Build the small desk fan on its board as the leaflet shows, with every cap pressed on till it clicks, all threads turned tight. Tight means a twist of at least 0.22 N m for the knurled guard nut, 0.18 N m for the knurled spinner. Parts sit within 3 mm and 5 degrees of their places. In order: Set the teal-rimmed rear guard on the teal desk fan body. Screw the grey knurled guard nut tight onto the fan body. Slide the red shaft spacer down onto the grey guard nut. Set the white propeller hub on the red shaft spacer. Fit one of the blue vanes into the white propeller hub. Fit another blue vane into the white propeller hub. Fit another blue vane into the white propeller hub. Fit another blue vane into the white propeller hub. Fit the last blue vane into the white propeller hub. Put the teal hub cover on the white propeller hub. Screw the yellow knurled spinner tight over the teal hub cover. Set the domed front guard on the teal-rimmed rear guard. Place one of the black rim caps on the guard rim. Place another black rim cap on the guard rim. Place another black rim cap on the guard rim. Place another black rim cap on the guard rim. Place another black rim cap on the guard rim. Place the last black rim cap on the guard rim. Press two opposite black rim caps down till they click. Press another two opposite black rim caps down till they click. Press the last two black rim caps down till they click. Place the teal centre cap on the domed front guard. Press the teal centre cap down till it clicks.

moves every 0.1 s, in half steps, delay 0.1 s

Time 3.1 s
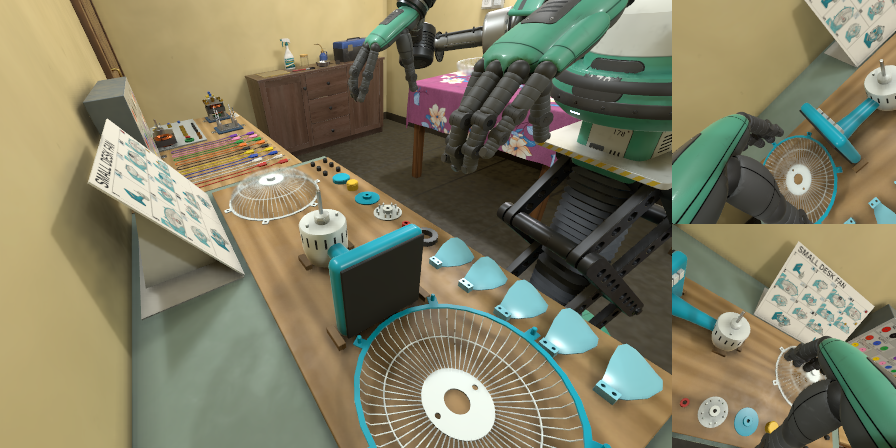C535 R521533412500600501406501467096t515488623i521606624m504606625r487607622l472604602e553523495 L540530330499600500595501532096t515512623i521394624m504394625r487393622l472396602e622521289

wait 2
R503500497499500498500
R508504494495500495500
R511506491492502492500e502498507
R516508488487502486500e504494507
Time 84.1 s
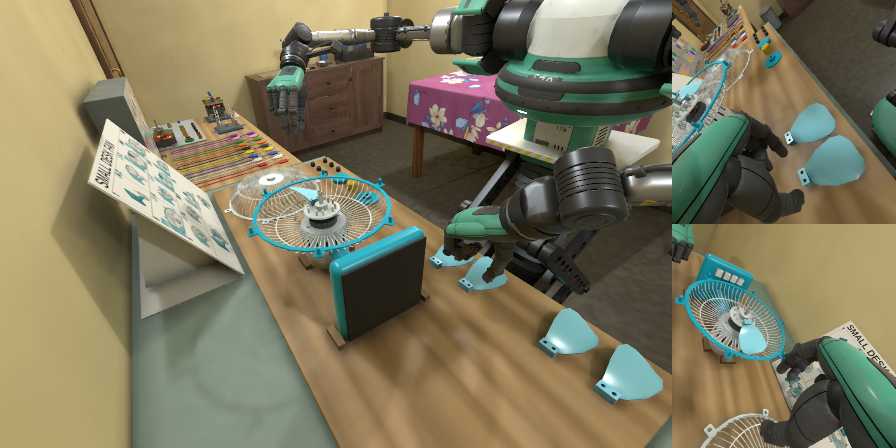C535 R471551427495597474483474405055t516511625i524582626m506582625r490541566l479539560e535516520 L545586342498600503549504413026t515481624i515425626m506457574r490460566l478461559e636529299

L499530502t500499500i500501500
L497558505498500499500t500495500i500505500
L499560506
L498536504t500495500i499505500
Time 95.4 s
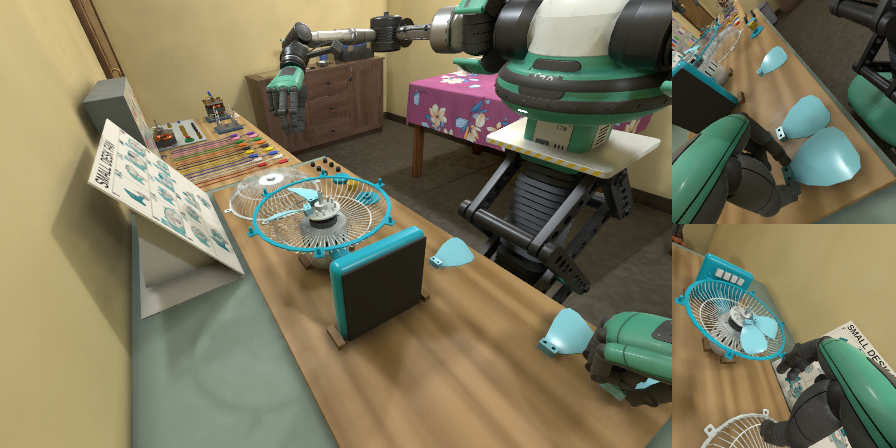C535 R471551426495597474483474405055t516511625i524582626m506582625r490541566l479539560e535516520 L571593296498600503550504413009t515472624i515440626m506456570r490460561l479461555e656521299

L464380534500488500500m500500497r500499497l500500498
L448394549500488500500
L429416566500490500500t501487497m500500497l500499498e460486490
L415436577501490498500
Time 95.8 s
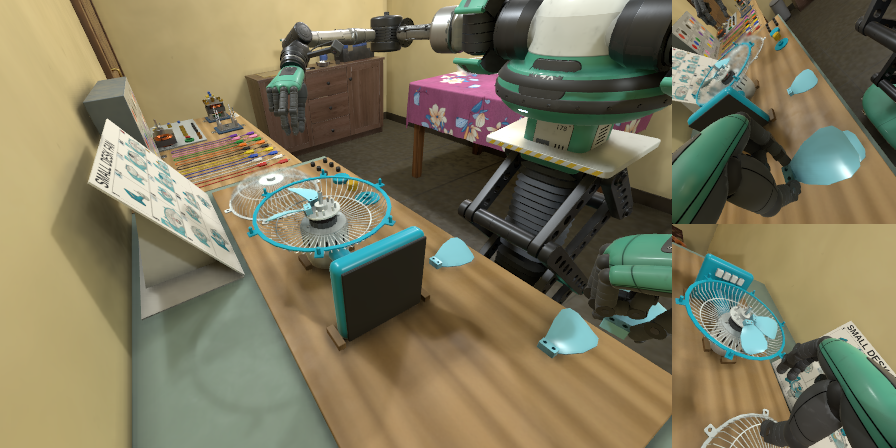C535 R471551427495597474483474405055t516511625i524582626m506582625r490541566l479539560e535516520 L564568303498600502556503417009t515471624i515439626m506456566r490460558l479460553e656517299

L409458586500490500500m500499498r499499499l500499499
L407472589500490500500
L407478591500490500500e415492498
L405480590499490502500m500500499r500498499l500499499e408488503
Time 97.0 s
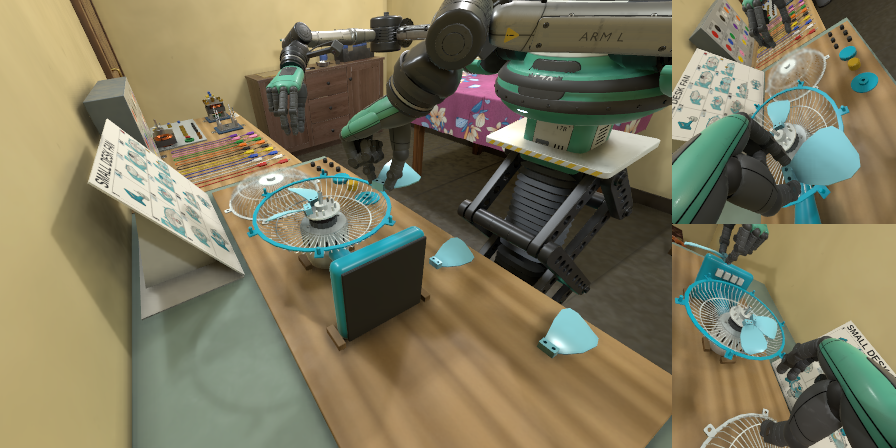C535 R471551427495597474483474405055t516511625i524582626m506582625r490541566l479539560e535516520 L507550357498600503572503430009t515471624i515440626m507455563r490457556l478458550e602510308

L418536576499488502500e423502565
L434560560499490502500e443518555
L462564533499492502500e470524532
L486548511
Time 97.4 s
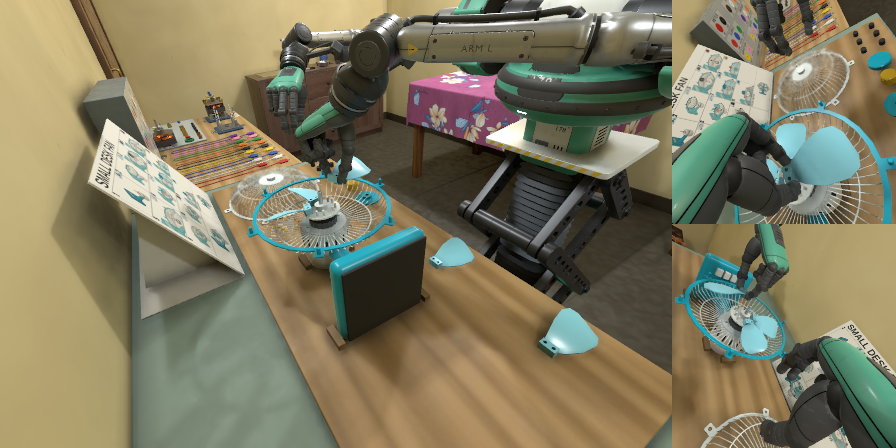C535 R471551427495597474483474405055t516511625i524582626m506582625r490541566l479539560e534516520 L492554372499600502576502435009t515471624i515440626m507455563r490457556l478458550e585510322

R503498499 L499528497
hold
L501502498
hold
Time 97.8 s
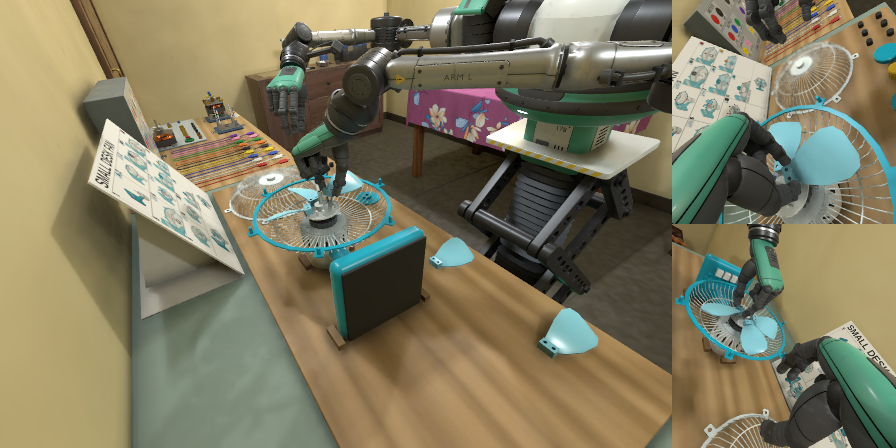C535 R471551426495597474483474405055t516511625i524582626m506582625r490541566l479539560e535516520 L488563375498600502578503437009t515471624i515440626m507455563r490457556l478458550e583513323

L500502500501500498500
L498502499507500490500
L496506500511502481500
L496510500508502484500
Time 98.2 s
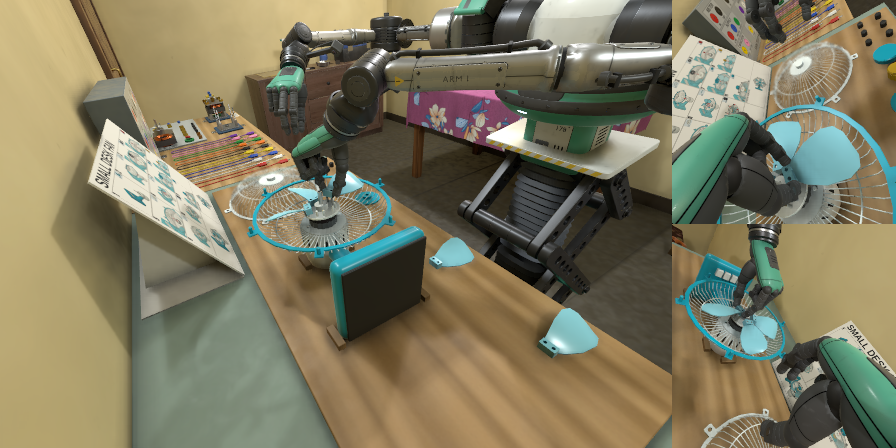C535 R471551427495597474483474405055t516511625i524582626m506582625r490541566l479539560e535516520 L488563375500600503578502437009t515471624i515440626m507455563r490457556l478458550e583514324

L497512501503500493500
L500510500
L503510499
L503510499
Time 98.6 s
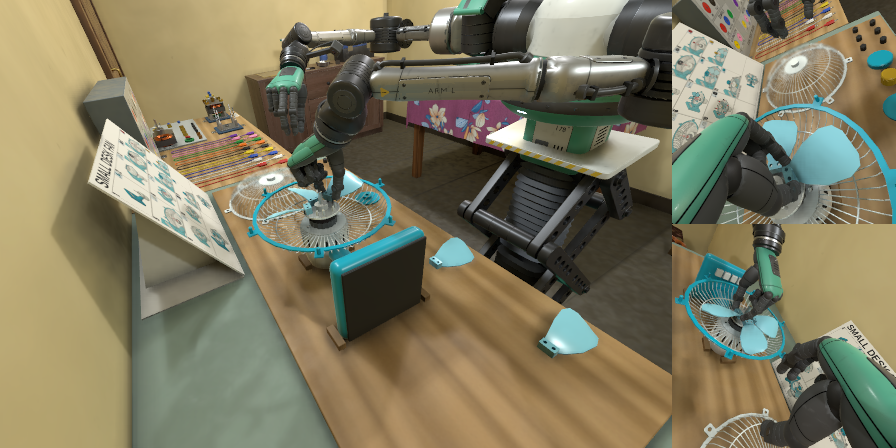C535 R471551427495597474483474405055t516511625i524582626m506582625r490541566l479539560e535516520 L488565376508599507578499437009t515471624i515440626m507455563r490457556l478458550e581516327

L502512501
L500508500
hold
hold
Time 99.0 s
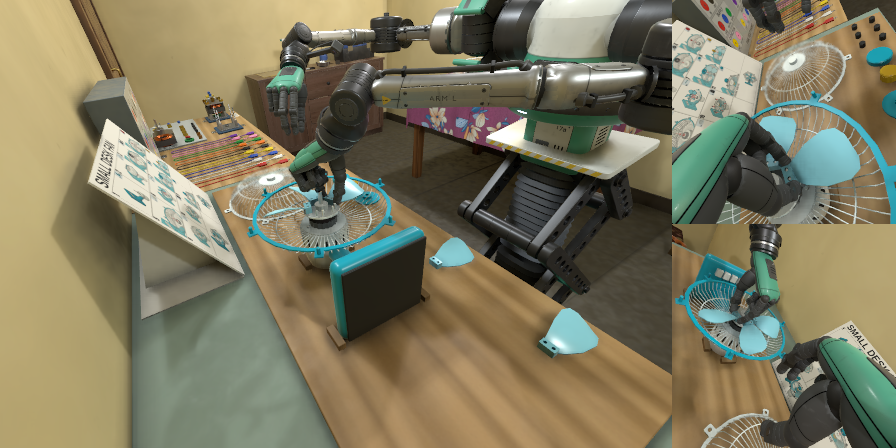C535 R471551427495597474483474405055t516511625i524582626m506582625r490541566l479539560e535516520 L488568375508599507578499437009t515471624i515440626m507455563r490457556l478458550e581517327

Lt502489497i502510497
L500498500t501496499i501504499
Lt500501500i500499500
hold
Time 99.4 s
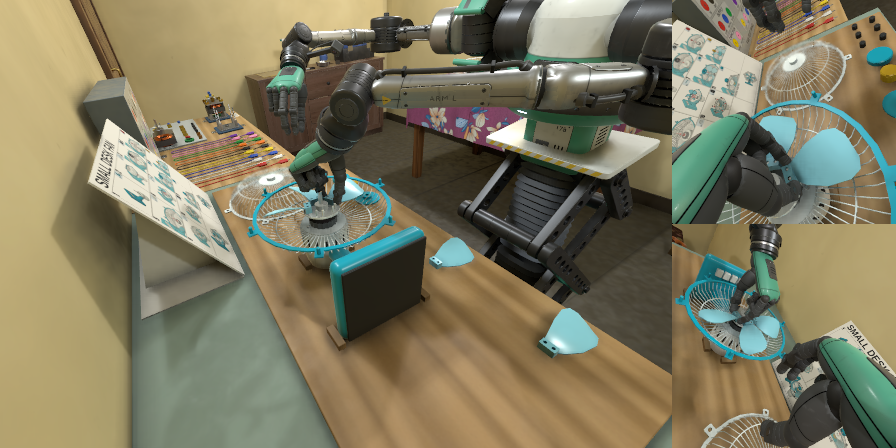C535 R471551427495597474483474405055t516511625i524582626m506582625r490541566l479539560e535516520 L488568375508599507578499437010t516472624i516439626m507455563r490457556l478458550e581517327

Lt500502500i500498500
Lt500502500i500498500
Lt500505500i499494500m500500501r500501501l500500501
Rt499500500 Lt500504500i499494500m500501505r500502504l500502504
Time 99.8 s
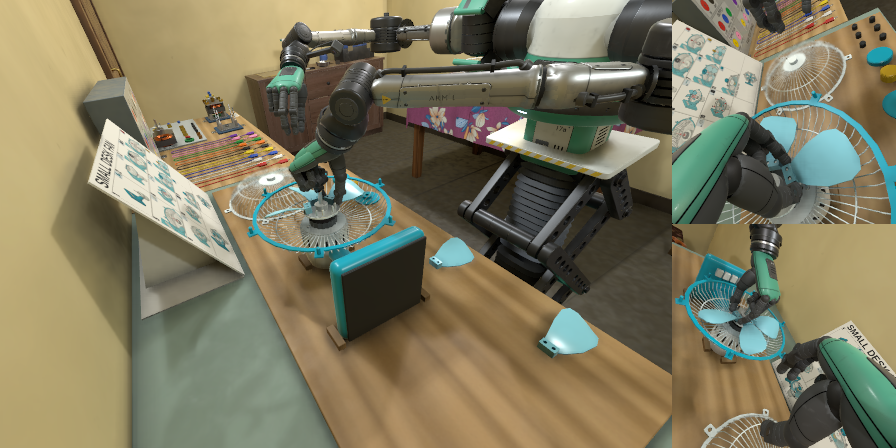C535 R471551427495597474483474405055t516511625i524582626m506582625r490541566l479539560e535516520 L488567375508599507578499437013t515474625i516437626m507455562r490457556l478458550e581517327

Rt499496501i498506501m499492497 Lt500501500m500501504l501503504
Rt499488501i495514501m499477485 Lm500501507r500501506l501501503
Rt500481499i494520498m499464463 Lr500501505l501500502
Rt501482498i494516497m500473458 Lm500499504r500501504l500500502
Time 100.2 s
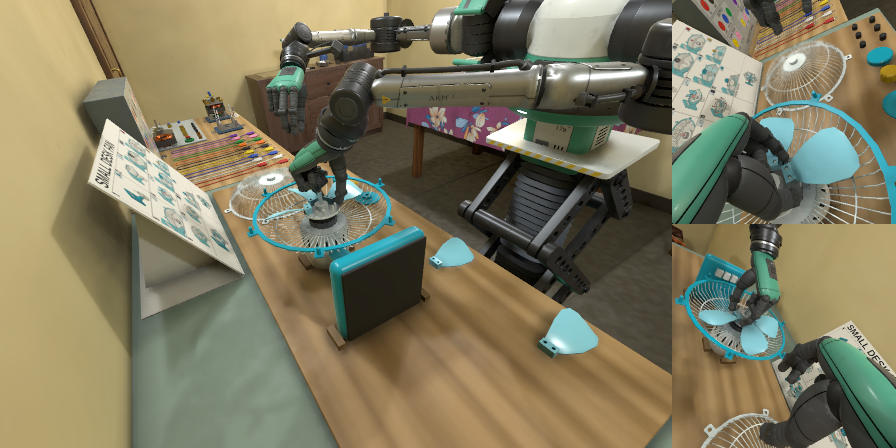C535 R471551427495597474483474405059t515506626i522589627m506571620r490541566l479539560e535516520 L488567375508599507578499437018t515477625i515431626m507456568r490459560l478460554e581517327

Ri496509497m501487471 Lm500500502r500501503
Lm500500502r500500502l500500502
Rm501499494 Lm499500502
Rt500499500 Lm499500502l500500502
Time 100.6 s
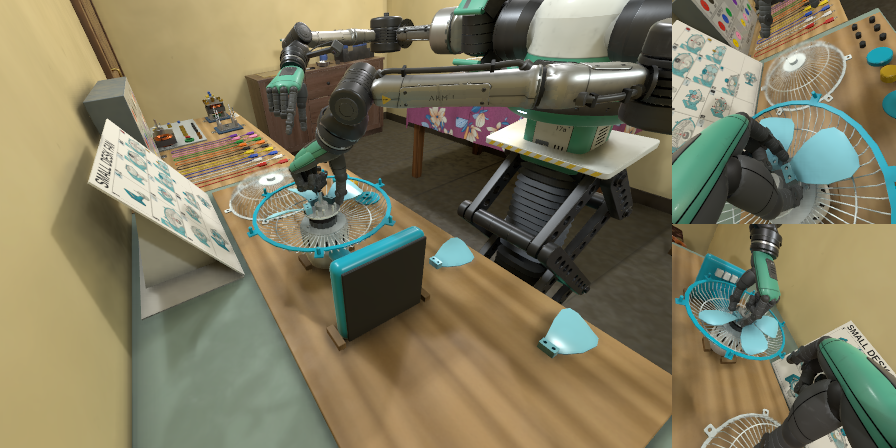C535 R471551427495597474483474405069t515489623i516603625m506544579r490541566l479539560e535516520 L488567375508599507578499437018t515476625i515430626m507457572r490460565l478460557e581517327

Rm500500497 Lm500500502r500500501
R512502488502498501500t499510501i499496500 L501484498
R530506468503492499500t499512501i499490500 L502460496501498503500l501500501
R557510440504486500500t500512501i500491500e485496484 L517440477501494507500e527466466
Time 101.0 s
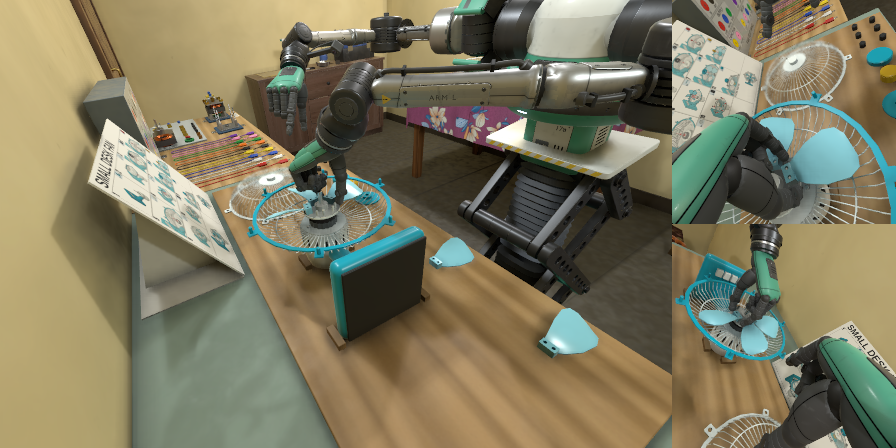C535 R471551427495597474483474405068t515488623i516601625m506543575r490541566l479539560e534516520 L488567375508599507578499437018t515476625i515430626m506457574r490460566l478460558e581517327

R578512419507482499500t500511500e478496476 L546434444503486512500e567462428
R591514404507478499500t500512500i500493499e470498466 L570440416504480515500e599470407
R597518397507476499500t500512500i500490500 L582454399506480516500e618486408
R596518399506476501500t500511500i500490500 L587470395504480515500e626498420
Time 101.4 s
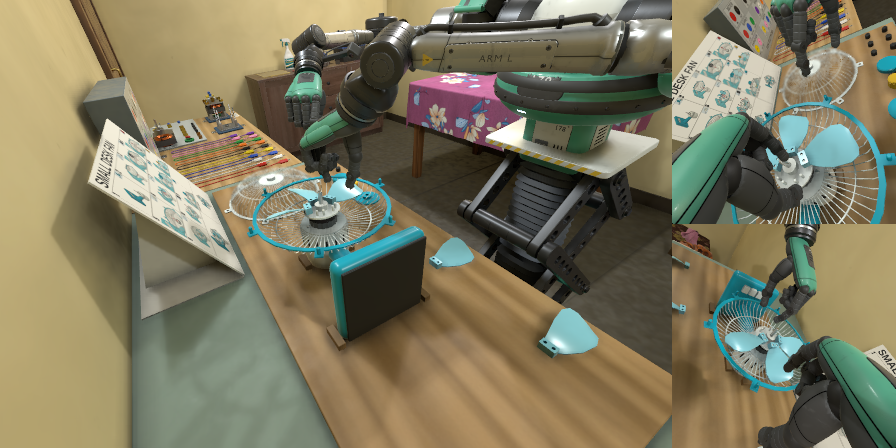C535 R486554411499598478495478403044t515507624i515588626m506543575r490541566l479539560e530516515 L496554366499600509583506444018t515476625i515430626m507457574r490460566l479460559e593510314

R593516400506478501500t500501500i500499500 L585478394504482515500e630504435
R594518403506478501500t500506499i500494499m500500498r500500499l500500499 L586484397502482514500e632510449
R595518401506478501500t500501500i500495500m500500499r500499500l500500499 L586488397502482514500e632510464
R595520401508478502500t500503500i500495500l500501500 L579496407502482514500e623512478
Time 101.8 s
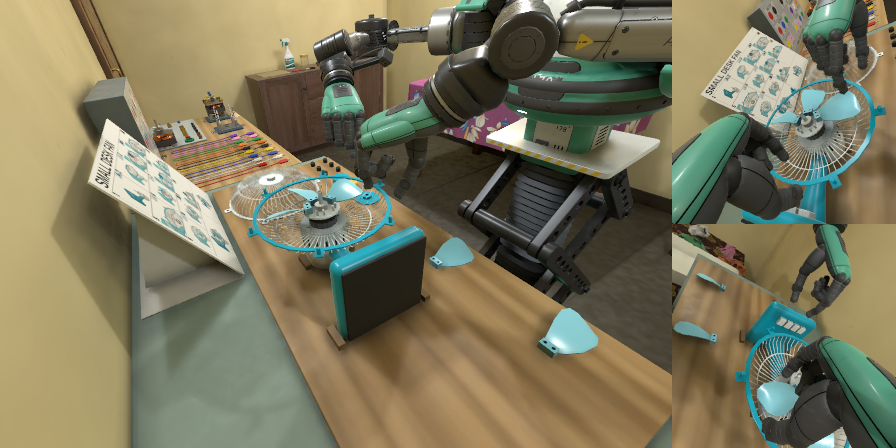C535 R503557393502599483509483402033t515514625i515581626m506543575r490541566l479539560e521516502 L510549347487599511588516455018t515476625i515430626m507457574r490460566l479460559e619510300

R593518400506476501500t500503500i500496500l500500501 L562504425501486512500
R591534406506474501500t501511498i501490498m500500498r500501498l500500498 L540514452499490506500
R585552412507474503500t500501500i500498500m500500501r500501500l500499500e480512391
R573574424507474503500i500503500e489520396 L502502496
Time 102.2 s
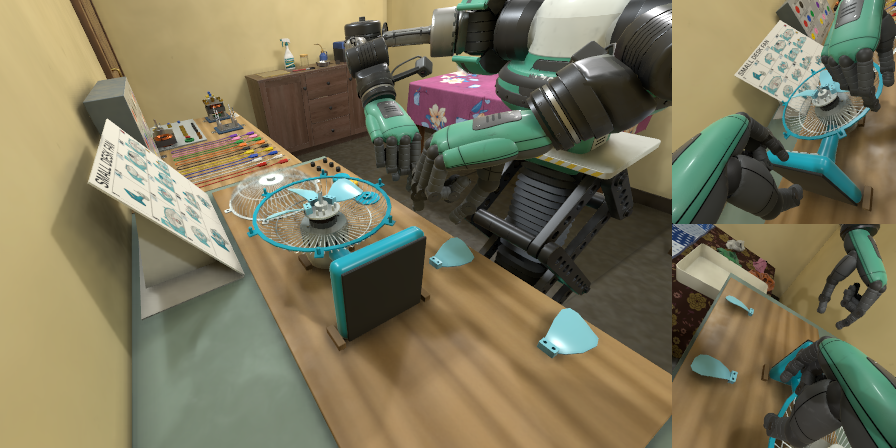C535 R525563370504599490528489405022t515521624i516572625m506543573r490540566l479539559e514517481 L525549329476597509590526466018t515476625i515430626m507457574r490460566l479460559e640513297

R557596440507472503500l500500501e499536409
R538596461505476503500e505544434 L500498500500500500500
R520576481503484504500e507536461
R506548496501492503500e505522485
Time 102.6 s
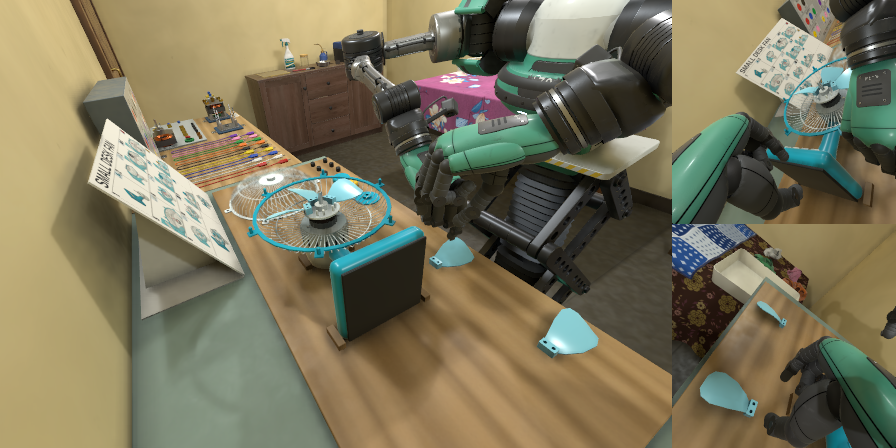C535 R537578358503600496544495410025t515519624i516574625m506543574r490541566l479539559e513523462 L526550328476597509591525466018t515476625i515430626m507457574r490460566l479460559e641513297

R499520502
hold
hold
hold
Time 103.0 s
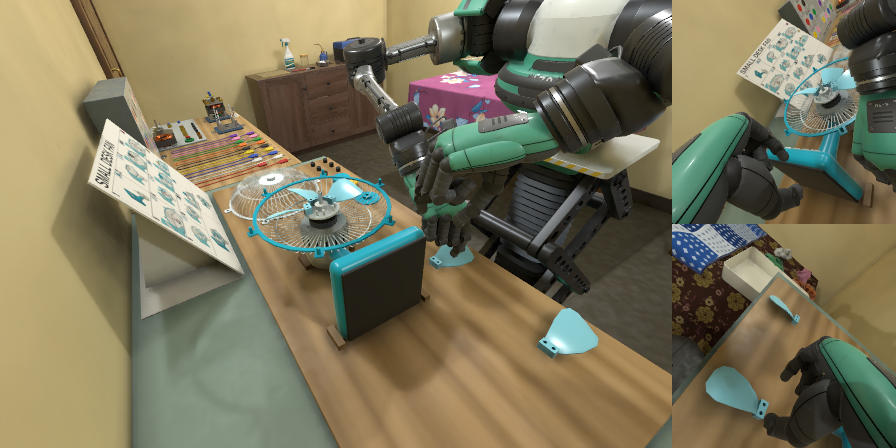C535 R538587357502600497549497413025t515519624i516575625m506543574r490541566l479539559e514526460 L526549328476597509591526466018t515476625i515430626m507457574r490460566l479460559e641513297

hold
R497530505500498500500t500503500i499499500
R495556511t500505500i499497500
R498558510i500496500
R498536504t500504500i500496500
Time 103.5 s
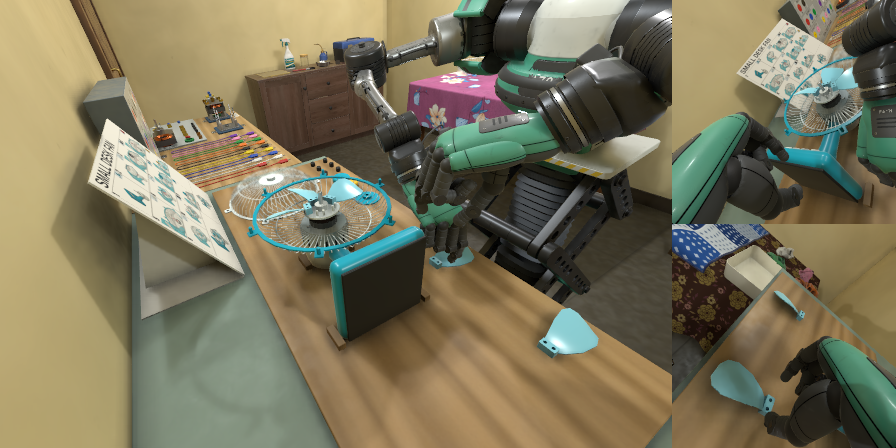C535 R538592358502600497550497413022t515521624i515574625m506543574r490541566l479539559e514529460 L526549328476597509591526466018t515476625i515430626m507457574r490460566l479460559e641513297

R500516500t500504500i500496500
R500504500t500504500i500496500
Rt500504500i500496500
Rt500504500i500496500
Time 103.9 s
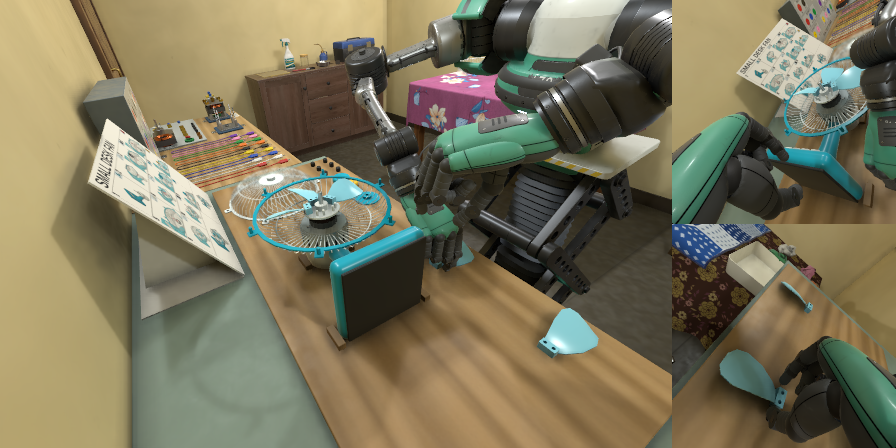C535 R537597358502600497550497413015t515526624i515569625m506543574r490541566l479539559e515531461 L526549328476597509591526466018t515476625i515430626m507457574r490460566l479460559e641513297

Rt500504500i500496500
Rt500504500i500496500
Rt500504500i500496500
Rt500502499i500498499
